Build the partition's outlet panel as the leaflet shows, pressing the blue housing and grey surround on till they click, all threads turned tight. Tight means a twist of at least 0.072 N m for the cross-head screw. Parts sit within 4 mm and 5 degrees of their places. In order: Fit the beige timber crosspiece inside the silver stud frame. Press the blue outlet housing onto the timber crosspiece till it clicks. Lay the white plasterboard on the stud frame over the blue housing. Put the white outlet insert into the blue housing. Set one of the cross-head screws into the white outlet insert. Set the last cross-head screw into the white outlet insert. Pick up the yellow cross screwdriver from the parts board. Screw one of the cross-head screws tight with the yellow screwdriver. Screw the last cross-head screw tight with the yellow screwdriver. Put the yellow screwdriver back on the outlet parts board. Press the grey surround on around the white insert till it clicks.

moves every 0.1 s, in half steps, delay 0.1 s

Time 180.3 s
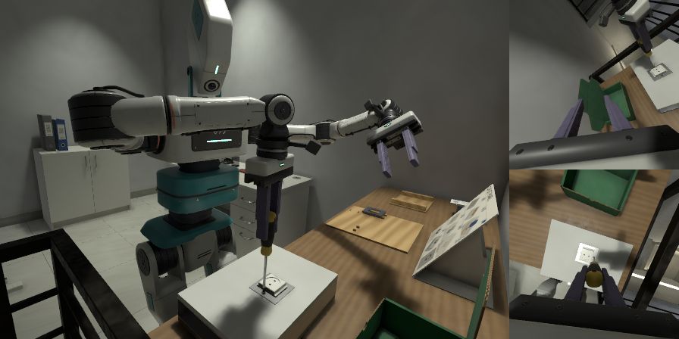C513 R512566374500600500446500416033e442506349 L588529389476548416437558552051e575519511

hold
R502506500500534500500
R502506500500568500500
R500506500500578500500
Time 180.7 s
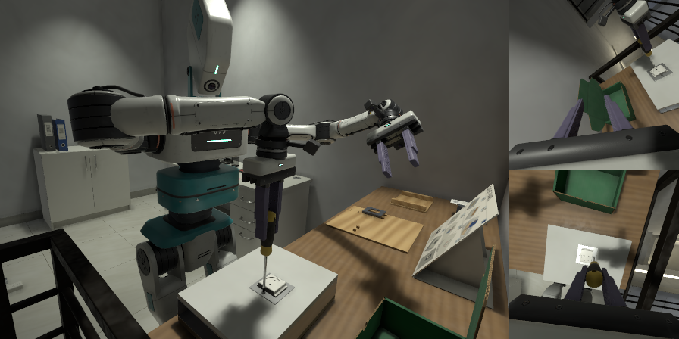C513 R512566374500600500432500427033e442506349 L588529389476548416437558552051e575519511

R500506500500572498500
R500506498500546500500
hold
hold
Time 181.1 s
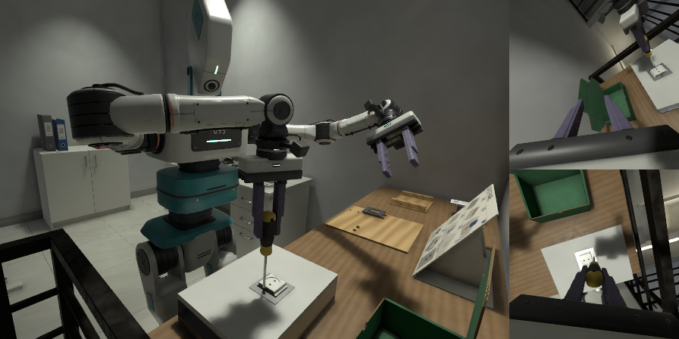C513 R512566374500600500408500460033e442505349 L588529389476548416437558552051e575519511

R500506500
R500506500499506498500
R500506500500534500500
R502506499500564500500e500490502
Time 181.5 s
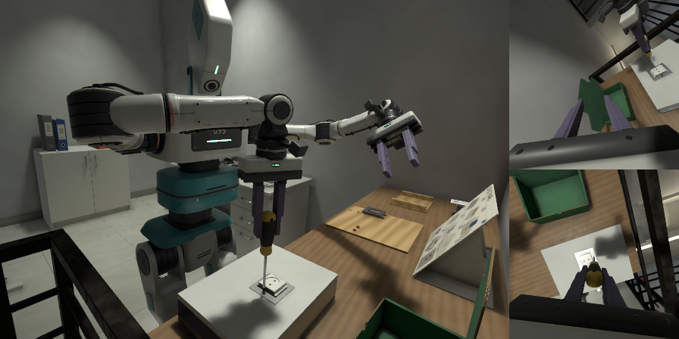C513 R512566374500600500406500465033e442505349 L588529389476548416437558552051e575519511

R502506499500576500500
R500506498500574500500
R500506498500548500500
hold
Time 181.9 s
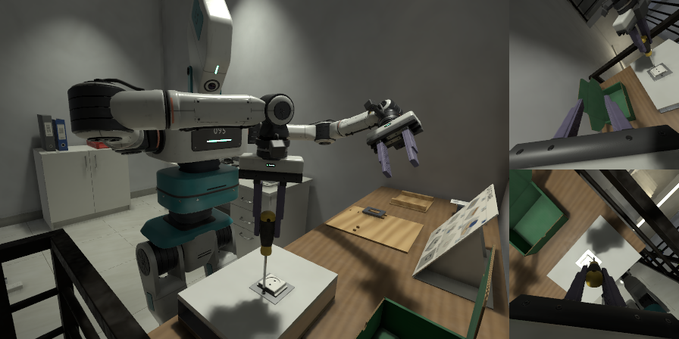C513 R512566374500600500401500515033e442503349 L588529389476548416437558552051e575519511

hold
R500506500
R500506500498508500500
R500506500500532500500
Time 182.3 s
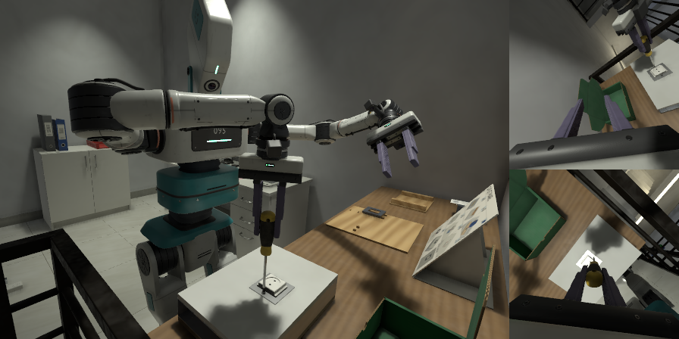C513 R512566374500600500402500518033e442503349 L588529389476548416437558552051e575519511

R500506498500550500500
R500506498500522500500
R500506498500486500500
R500502498500482500500
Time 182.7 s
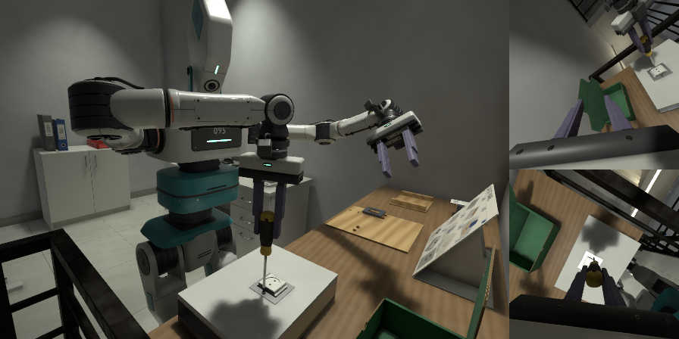C513 R512566374500600500406500535033e441502349 L588529389476548416437558552051e575519511

R500498498
R500490500
R500482500
R500476500
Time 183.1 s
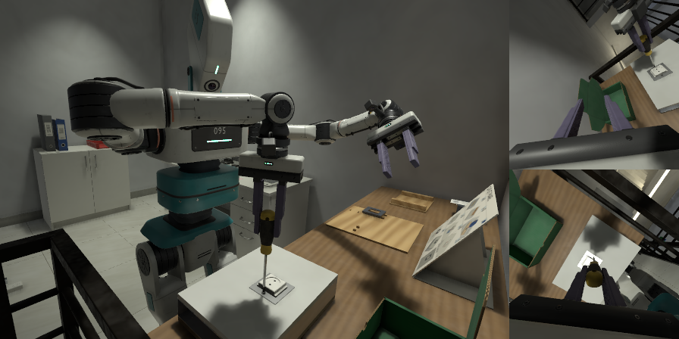C513 R512565374500600500404500529033e441502349 L588529389476548416437558552051e575519511

R500472500
R500480500
hold
hold
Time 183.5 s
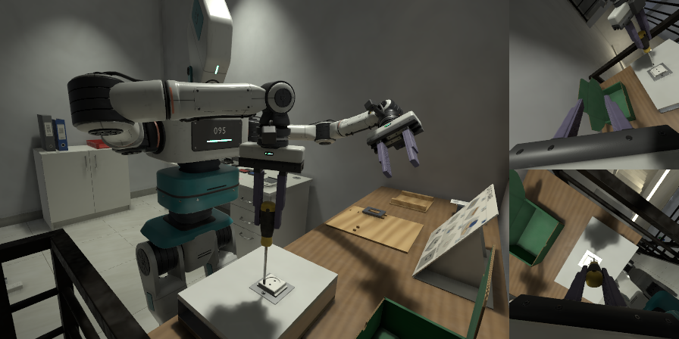C513 R512560374500600500404500529033e441500350 L588529389476548416437558552051e575519511

hold
R502476500501500496500
R506454501506500491500
R527454500518496478500
R550464498529494464500
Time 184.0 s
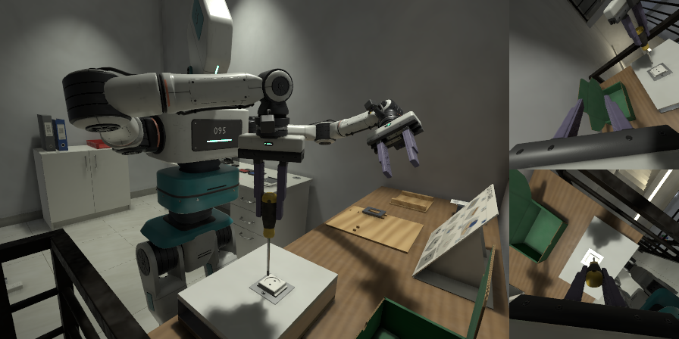C513 R514554375506600504404504529033e440499350 L588529389476548416437558552051e575519511

R567478494535494457500
R575488496536494455500
R576488502535494457500
R575482506537494458500
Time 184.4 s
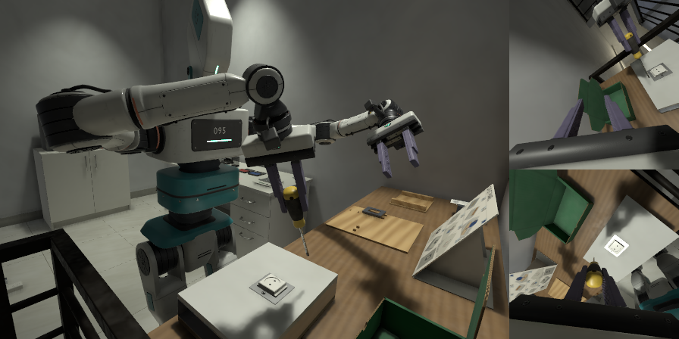C513 R529550374535589530408527528033e433507346 L588529389476548416437558552051e575519511

R571478505537494456500
R566478498537494458500
R562478492539494458500
R561480488539496458500 L498500501
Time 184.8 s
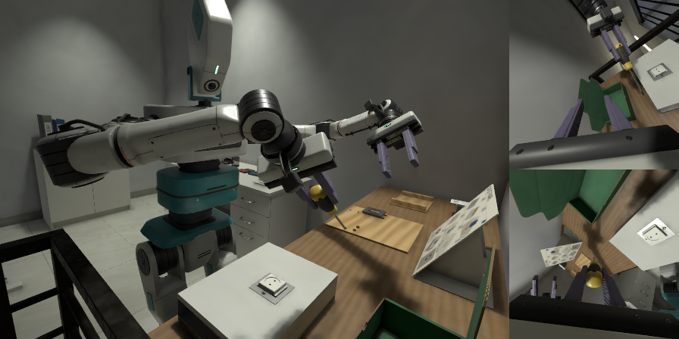C513 R544545374557561555418546534033e433521345 L588529389476548416437558552051e575519511

R557480485539496458500 L484500506
R552478488538494462500 L468500513
R543476502532496469500 L447500522
R529476515525498475500 L434500527
